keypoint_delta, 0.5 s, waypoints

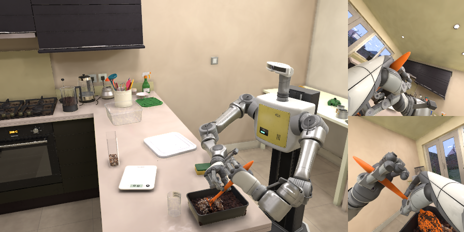R 186 650 938, 27 50 -82, -73 -45 -51, 0, tips 18 39 122, 19 62 124, 7 48 69, -11 46 60. L 226 557 1003, -21 -6 98, 80 56 20, 0, tips 18 -46 133, 25 -57 136, 6 -53 134, -11 -55 131. Base. Camera 791, -1 34 94, 100 2 0

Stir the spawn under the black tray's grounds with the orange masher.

R500500500t501509497i501492496m500500500r500499501 L500500500t500498499i500503499m500500500r500499500 B500500500
